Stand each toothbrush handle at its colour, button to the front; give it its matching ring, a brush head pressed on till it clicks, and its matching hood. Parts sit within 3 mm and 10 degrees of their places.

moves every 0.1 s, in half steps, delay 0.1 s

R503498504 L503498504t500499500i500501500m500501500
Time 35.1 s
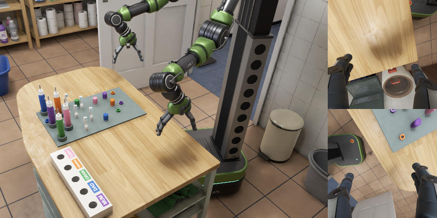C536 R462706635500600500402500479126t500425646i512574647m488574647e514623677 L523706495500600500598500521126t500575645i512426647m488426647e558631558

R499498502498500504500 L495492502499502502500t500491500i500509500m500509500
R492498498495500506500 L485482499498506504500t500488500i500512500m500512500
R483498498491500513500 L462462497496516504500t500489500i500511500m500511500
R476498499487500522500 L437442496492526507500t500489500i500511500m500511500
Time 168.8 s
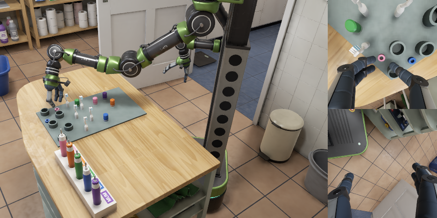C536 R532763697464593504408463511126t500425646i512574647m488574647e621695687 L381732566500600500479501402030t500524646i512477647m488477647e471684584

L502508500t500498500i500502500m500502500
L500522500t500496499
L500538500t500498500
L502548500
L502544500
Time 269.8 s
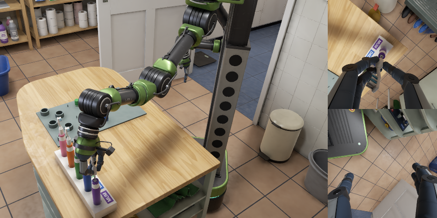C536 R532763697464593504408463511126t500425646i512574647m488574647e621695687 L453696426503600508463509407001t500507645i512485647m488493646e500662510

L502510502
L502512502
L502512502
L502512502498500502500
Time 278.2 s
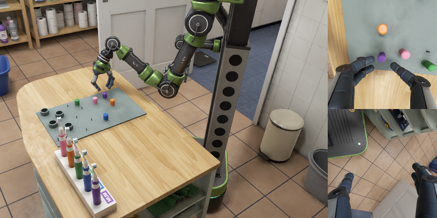C536 R532763697464593504408463511126t500425646i512574647m488574647e621695687 L434728598504600503419505442035t500527645i512475647m488475647e518716591

hold
hold
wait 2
L501500496
hold
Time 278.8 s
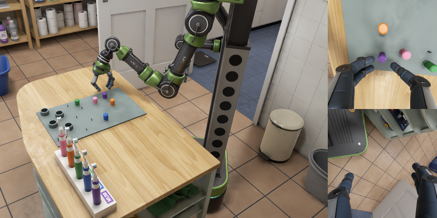C536 R532763697464593504408463511126t500425646i512574647m488574647e621695687 L434729598504600503419505441035t500527645i512475647m488475647e518716591

hold
hold
hold
L504508501t500499500i500502500m500501500
L504518499t500493499i500506499m500505499
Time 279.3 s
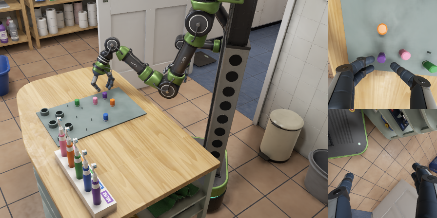C536 R532763697464593504408463511126t500425646i512574647m488574647e621695687 L434729598504600503419505441035t500527645i512475647m488475647e518716590

L504534499t500499500i500502500m500502500
L502542498t500493498i500506498m500506498
L502540500t500501500i500499500m500500501
L502530500t500501501m500499501
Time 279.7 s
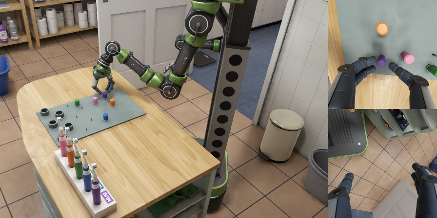C536 R532763697464593504408463511126t500425646i512574647m488574647e621695687 L434735597504600503419505441025t500521644i512480646m488479646e522717590

L502520500m500498501
hold
hold
hold
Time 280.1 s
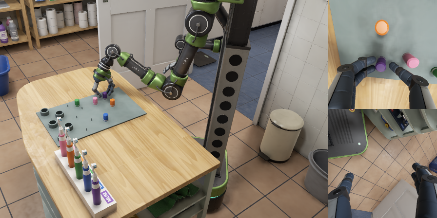C536 R532763697464593504408463511126t500425646i512574647m488574647e621695687 L434738598504600503419505441029t500524646i512477646m488477647e523717590

Lt500496500i500503500m500505500
Lt500495500i500504500
Lt500495500i500504500m500505500
Lt500495500i500504500m500506500
Lt500495500i500504500m500505500
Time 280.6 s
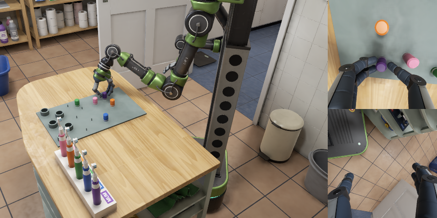C536 R532763697464593504408463511126t500425646i512574647m488574647e621695687 L434738598504600503419505441019t500518646i512482646m488483647e523717589

Lt500499500i500504501m500501500
Li500504500
Li500505500
Lt500495498i500502499m500505498
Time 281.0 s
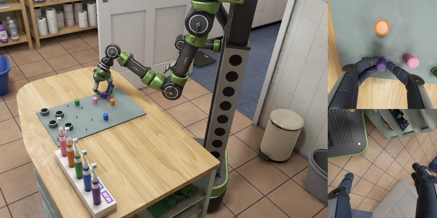C536 R532763697464593504408463511126t500425646i512574647m488574647e621695687 L434738598504600503419505442017t500518646i512485647m488483647e523717589

Lt500488496i500506498m500509497
Lt500485494i500508496m500511496
Lt500487495i500509496
Lm500512496
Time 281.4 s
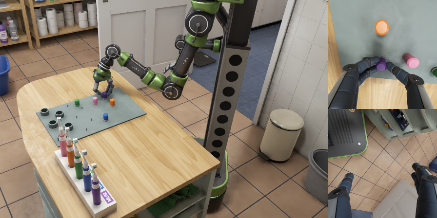C536 R532763697464593504408463511126t500425646i512574647m488574647e621695687 L434738598504600503419505441013t500515645i512486646m488484647e523717589

hold
Lt500488495i500509497
Lt500487495
Lm500513496
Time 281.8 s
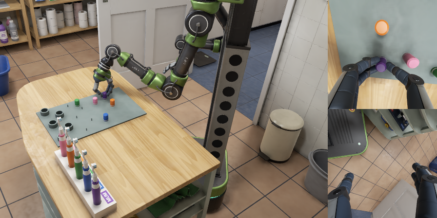C536 R532763697464593504408463511126t500425646i512574647m488574647e621695687 L434738598504600503419505441013t500515645i512486646m488484647e523717589

L502494498i500510496m500513495
L502482498i500511496
L502466482500498500500t500486494
L506450456500494500500m500514495
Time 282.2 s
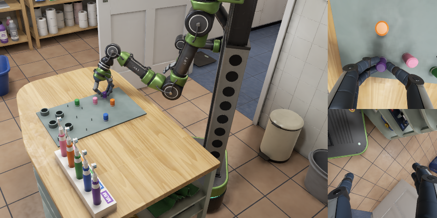C536 R532763697464593504408463511126t500425646i512574647m488574647e621695687 L435736597504600503419505441013t500515645i512486646m488484647e522717590

L508440424500490500500t500485494
L513436401500486500500
L515436385500486500500i500512495
L516440379500484500500t500484493m500515494
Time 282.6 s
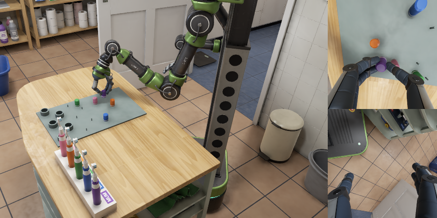C536 R532763697464593504408463511126t500425646i512574647m488574647e621695687 L436725582504600504423505436013t500515645i512486646m488484647e519717587

L517442375500484498500
L517444375500484498500
L517446373500484498500
L517448373498484500500
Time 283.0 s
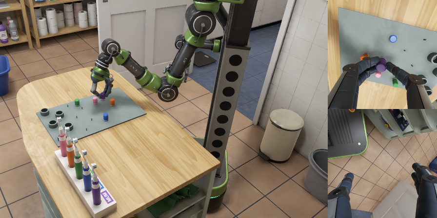C536 R532763697464593504408463511126t500425646i512574647m488574647e621695687 L439715559504600505430506428013t500515645i512486646m488484647e514715580

L517450373498482500500
L517450373498482500500
L515450373500482500500
L517452373500484500500
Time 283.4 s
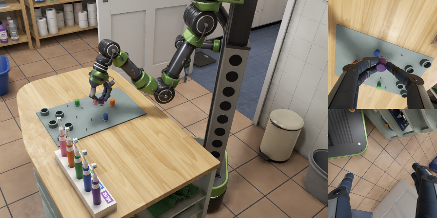C536 R532763697464593504408463511126t500425646i512574647m488574647e621695687 L441708540504600505437506422013t500515645i512486646m488484647e508712571

L517452373500484500500
L517454373500484500500
L517454371498482500500
L517454371498482500500
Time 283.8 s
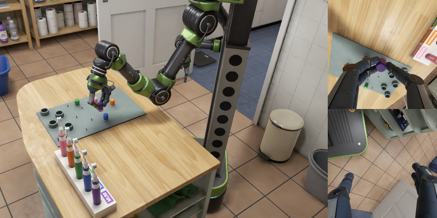C536 R532763697464593504408463511126t500425646i512574647m488574647e621695687 L444699515503600506446507416013t500515645i512486646m488484647e502706559

L517454371498482500500
L517454371500482500500
L517456373500484500500
L517456373500484500500
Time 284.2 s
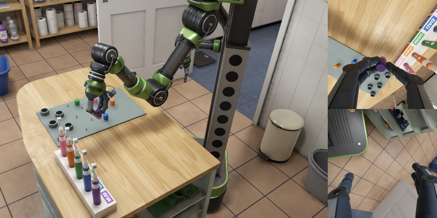C536 R532763697464593504408463511126t500425646i512574647m488574647e621695687 L446692493503600507455508411013t500515645i512486646m488484647e498698546

L517458371498484500500
L517458371498482500500
L519460371498482500500
L519460371500482500500
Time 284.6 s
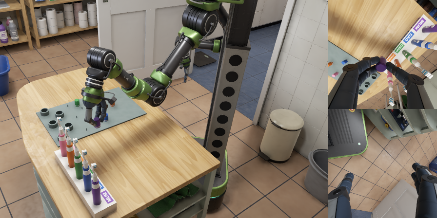C536 R532763697464593504408463511126t500425646i512574647m488574647e621695687 L449685471503600507464508407013t500515645i512486646m488484647e496688533

L519462371500482502500
L517462369498482502500
L517466369498482502500
L517468369498484500500
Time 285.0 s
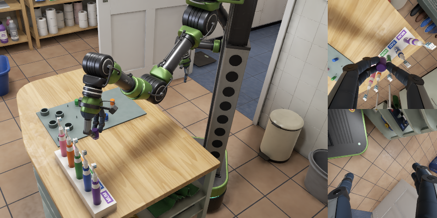C536 R532763697464593504408463511126t500425646i512574647m488574647e621695687 L451680452502600508473508404013t500515645i512486646m488484647e496674520

L516474377498484500500
L515480387498484500500
L512492407498488502500
L509506435498492502500
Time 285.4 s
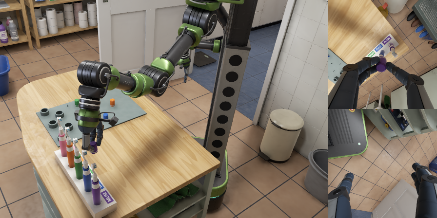C536 R532763697464593504408463511126t500425646i512574647m488574647e621695687 L454677432502600509482509402013t500515645i512486646m488484647e497658510

L505514460498494502500
L502514484t500485494m500516494
L501508496
hold
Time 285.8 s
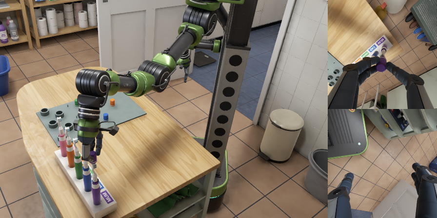C536 R532763697464593504408463511126t500425646i512574647m488574647e621695687 L454679426501600508484508402013t500515645i512486646m488484647e498654508

hold
hold
L502498502
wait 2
L503498504
hold
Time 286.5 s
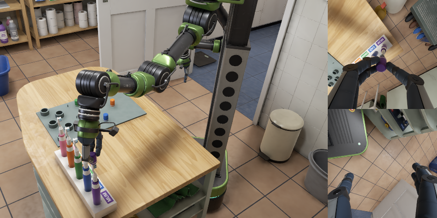C536 R532763697464593504408463511126t500425646i512574647m488574647e621695687 L454680426501600508484508402013t500515645i512486646m488484647e498655508

hold
hold
L502496502
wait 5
L502498502
L502500502502500502500
L502504502
